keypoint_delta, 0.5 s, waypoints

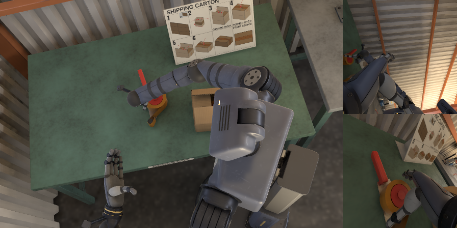R -288 1614 754, 0 100 0, 52 0 85, 96, tips 15 -28 114, 21 119 117, 4 119 118, -13 120 114, -28 117 93. L -288 1141 284, 67 -55 50, 50 -16 -85, 96, tips 15 36 106, 21 -130 107, 4 -131 109, -13 -131 104, -31 -125 83. Base. Camera 1674, -11 92 37, 99 12 0

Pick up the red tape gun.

R500526499500500501500499502t500507504i500488507m500488507r500488507l500492506 L500500500500500500500500500t500500500i500500500m500500500r500500500l500499500
